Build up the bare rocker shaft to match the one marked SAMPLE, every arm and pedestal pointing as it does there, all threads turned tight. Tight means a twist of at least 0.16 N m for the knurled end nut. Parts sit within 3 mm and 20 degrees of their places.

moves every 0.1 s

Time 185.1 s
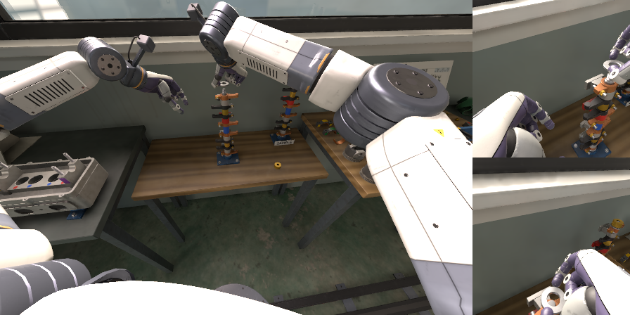C546 R490556385462587532565500576019t517523607i517568608m506546562r490544556l478541551e557532300 L457568369549587498497500400025t515482624i515425625m507457574r490460566l479461560e376545286 E512546

R500500500 L515525479500496506500
L529531480500494508500
L541535484500493509500
L548536489499494509500
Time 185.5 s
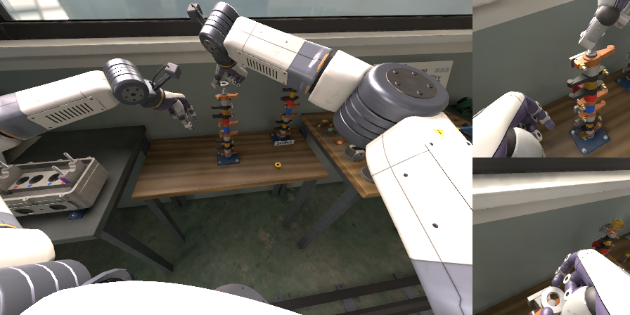C546 R490556385462587532565500576019t517523607i517568608m506546562r490544556l478541551e557532300 L465578362541591501504500400026t515482624i515425625m507457574r490460566l479461560e379545290 E512546

L552535493499494508500e538491544
R500501501 L553533495499494508500e546491546
R500507501 L554531497500494508500e554495546
R501514502 L554532498499495508500e559500543
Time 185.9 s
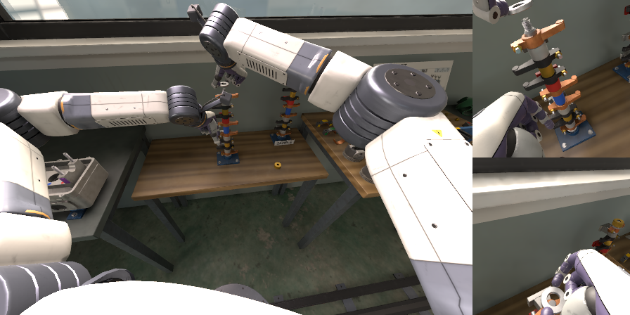C546 R490557386462587532565500576019t517524607i517568608m506546562r490544556l478541551e557532301 L489594359528596504513500401026t515482624i515425625m507457574r490460566l479461560e398542309 E512546

R501518502 L554531500499495507500e564502538
R500519501t500503499i501496499 L554530500499495507500e566505532
R499513499t500501500i500499500 L555530500499494507500e571509527
R500505500t500499500i500501500 L554529500499495507500e571512520
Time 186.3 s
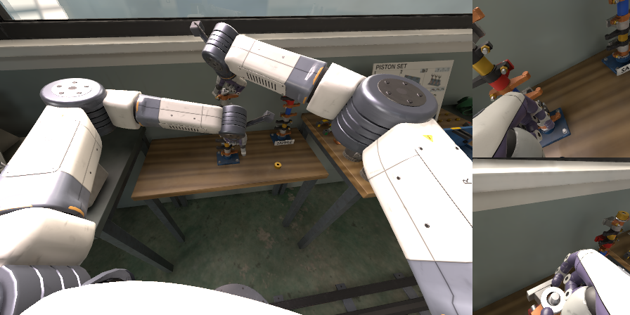C546 R490563386462587532565500576019t517523607i517568608m506546562r490544556l478541551e558535301 L511607359518598503521500402026t515482624i515425625m507457574r490460566l479461560e426544323 E512546

R501502500t499496500i499503500 L553529501499495507500e569513513
Rt499494501i499506500 L551528502499495506500e567516507
R500500500t499495500i499507500m500499505r500498504l500499504 L549527502498495506500e566518501
Rm500499506r500497506l500499503 L547526503498496506500e562518496
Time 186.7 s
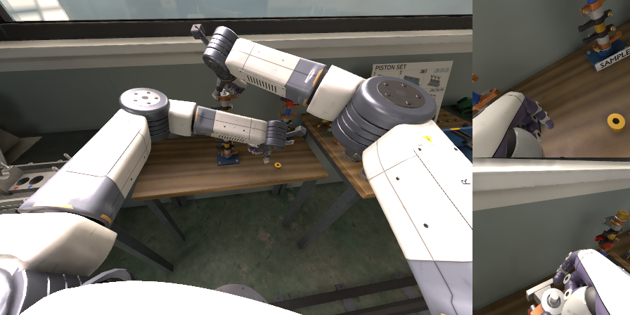C546 R490565386462587532565500576027t516518608i516574608m506545564r490543557l478541552e558536301 L532620360508600502528499404026t515482624i515425625m507457574r490460566l479461560e454551327 E512546

Ri500502499m500500506r500499503l501498505 L544526504499496505500e560518491
Rt500500499m500500506r500498504l501500503 L541522507500496504500e553524487
Rm500499505l500500503 L533519512500497503500e542532486
Rm500499504r500498503l500500503 L523515517500498502500e531531486
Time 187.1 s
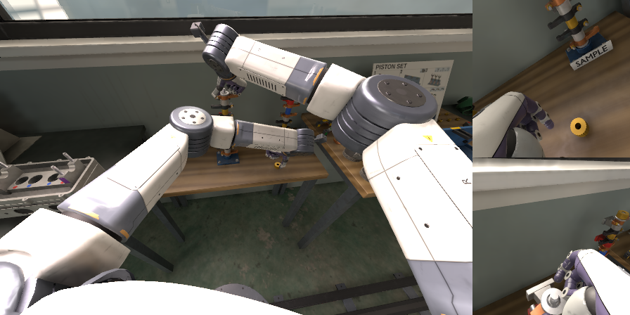C546 R490564386462587532565500576028t516517607i516576607m506544572r490540563l478540557e558536301 L549629363501600500533500406026t515482624i515425625m507457574r490460566l479461560e477561322 E512546

Rr500500502l500500502 L512516517e520527489
L505515515500500500500e511522492
Rr500501501l501500501 L501510510e504513496
Rr500501501
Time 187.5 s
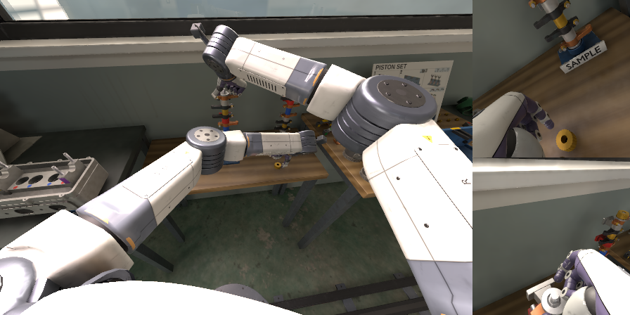C546 R490564386462587532565500576028t516517606i516576607m506544574r490540565l478540559e558536301 L552635369500600499534499406026t515482624i515425625m507457574r490460566l479461560e483570318 E512546

hold
Rr500500501l500499501
R501499499 L499501501
R507494494 L499507503e501509498
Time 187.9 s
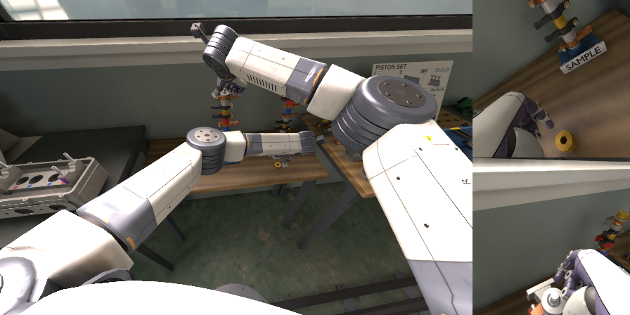C546 R490564386462587532565500576028t516517606i516576607m506544574r490540566l479539560e559536301 L553635369500600500534500406026t515482624i515425625m507457574r490460566l479461560e483570318 E512546

R515488487 L499514505e502516495
R524485479500498500500 L500518504
R530485471500496500500 L500517502t500495500i500504500
R534486462500493500500 L500512501
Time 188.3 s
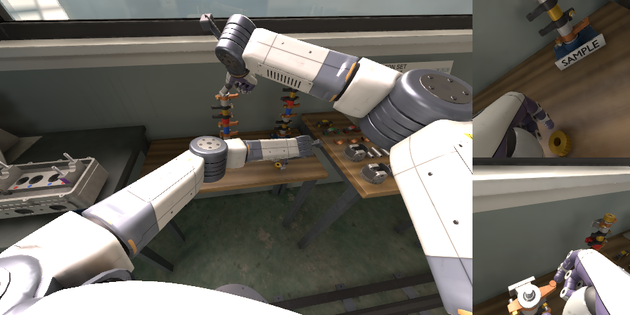C546 R499559377461586532563500578028t516517606i516576607m506544574r490540566l479539560e572533299 L552642370500600500534499406024t515481624i515426625m507457574r490460566l479461560e485576316 E512546

R534489455499492500500e557495483 L500505500t500495500i500504500
R534490451499492500500e555494479 Lt500496500i500504500
R533490451499492500500 Lt500497500i500504500
R534490451499492500500 Lt500496500i500504500
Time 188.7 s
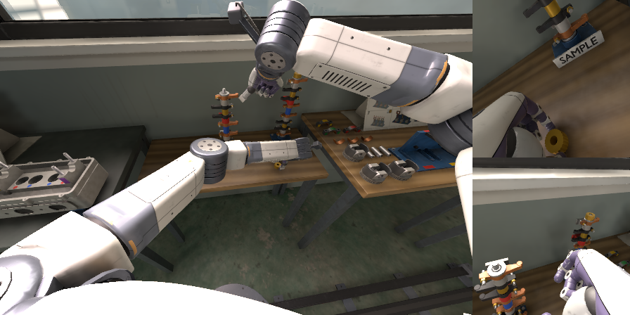C546 R513554358457586528554500584028t516517606i516576607m506544574r490540566l479539560e595531291 L552643370500600500534500406017t515476624i515431625m507457574r490460566l479461560e485577316 E512546

R535491452499493499500 Lt500498500i500502500
R535490451499493499500 Lt501491498i501509498m500500498r500500498l500500498
R534490451499494500500e543500465 Lt501484496i502516496m500500497r500500497l501500497
R534490451499494500500e540500462 Lt501482495i502517495m500500497r500500497
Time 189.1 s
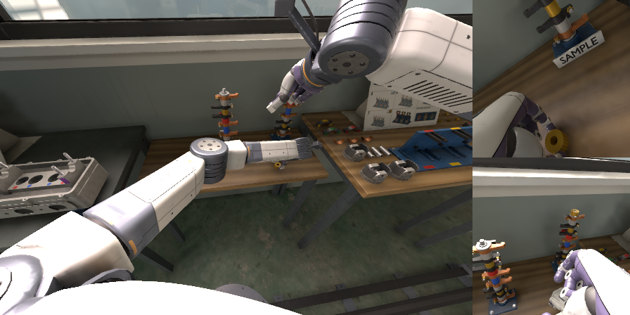C546 R528550337455586524546499589028t516517606i516576607m506544574r490540566l479539560e614532278 L552643370500600500534500406014t515474624i515432625m507457572r490460564l479461558e484577316 E512546

R534490451499495500500e537502460 L500499500t501481495i502518495m500500497r500500497l501499497
R534490452499495500500e535505458 L500492500t502481495m500500497r500500497
R531491455499495500500e531506458 L498482500m500500497r500500497l500500498
R525493463e523504464 L492471497500501500500m500500497r500500497l500500498
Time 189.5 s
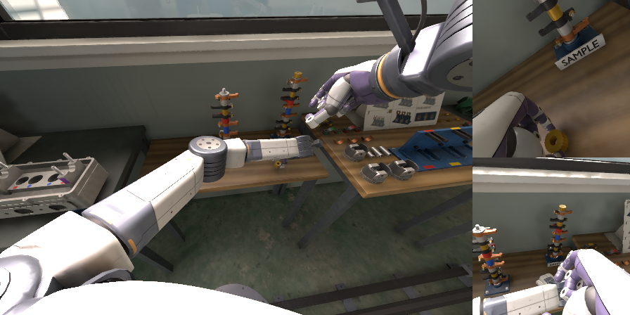C546 R542545318454586521540499592028t516517606i516576607m506544574r490540566l479539560e629533261 L552639370500600500534500406013t514473624i515433625m507457568r490460561l479460555e483575317 E512546

R518495473499498499500 L484463494
R509497486 L478454496500502500500m500500497r500499497l500499498
L474448501e466473515
L474444505499502501500e469469512
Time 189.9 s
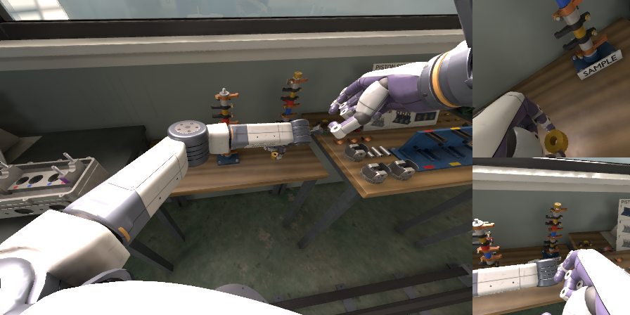C546 R547544310454587520538499592028t516517606i516576607m506544574r490540566l479539560e633534254 L544621369501600501532500405013t514473624i515433625m507457564r490459557l479460552e471567323 E512546

R500500500 L474442508499502501500t503482495m500499499r499499499l500499499e473467510
L476442509499503500500
L476442510500503500500
L475440511m500499499r500498499
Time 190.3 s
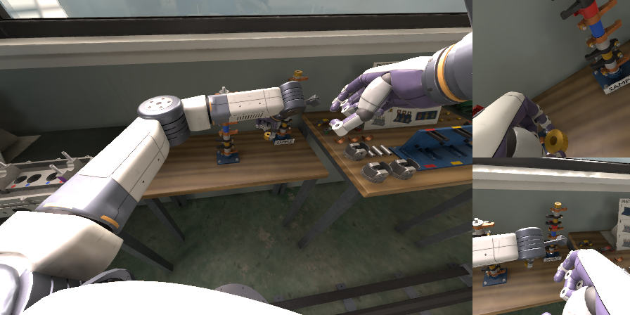C546 R547543310454587519538500592028t516517606i516576607m506544574r490540566l479539560e633533254 L535599372501600500529500404014t515473624i515433625m507456563r490459557l478459551e459553326 E512546

L475442511500502500500e482469501
L475443512500502500500e481469499
L474445512500502500500e483471498
L472448511499503501500e481475496
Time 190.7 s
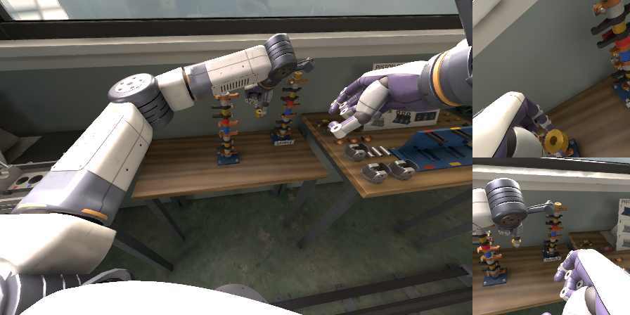C546 R547544310454587519538500592028t516517606i516576607m506544574r490540566l479539560e633534254 L523573377500600500526500403014t515473624i515433625m507455563r490457556l478459551e451542326 E512546

L470449511499503500500e482476496
L466455511500503500500e478480495
L462460511500504500500
L458472510500505500500
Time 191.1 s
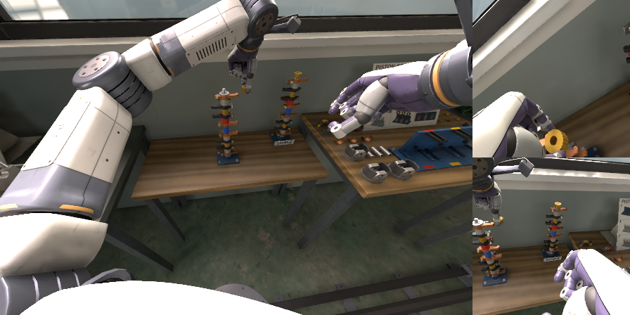C546 R547544310454587519538500592028t516517606i516576607m506544574r490540566l479539560e633534254 L508554382500600500520500402014t515473624i515433625m507455563r490457556l478459551e442533324 E512546

L456484508500505500500
L460497505500504500500
L470505503500504500500
L484506501
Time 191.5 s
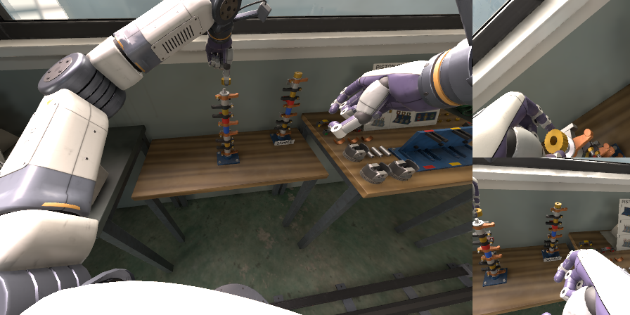C546 R547544310454587519538500592028t516517606i516576607m506544574r490540566l479539560e633534254 L492551384500600500514500401014t515473624i515433625m507455563r490457556l478459551e429534322 E512546

hold
hold
hold
L500504500
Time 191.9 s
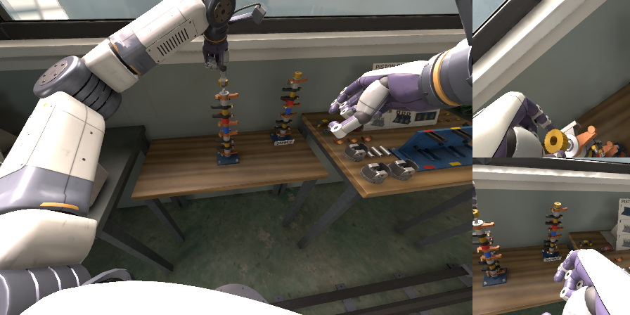C546 R547544310454587519538500592028t516517606i516576607m506544574r490540566l479539560e633534254 L491551384500600500513500401014t515473624i515433625m507455563r490457556l478459551e427535322 E512546

L500508500
L500510501e497502500
L500509501
L500508500
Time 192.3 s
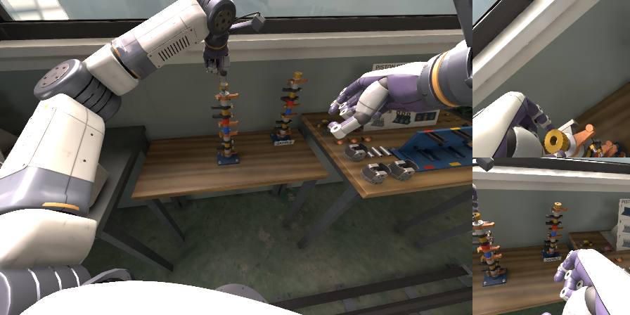C546 R547544310454587519538500592028t516517606i516576607m506544574r490540566l479539560e633534254 L491555385500600500513500401014t515473624i515433625m507455563r490457556l478459551e426536322 E512546

L500507499500503500500
L500504500500521500500
L500502500500540500500
L499502500500551500500
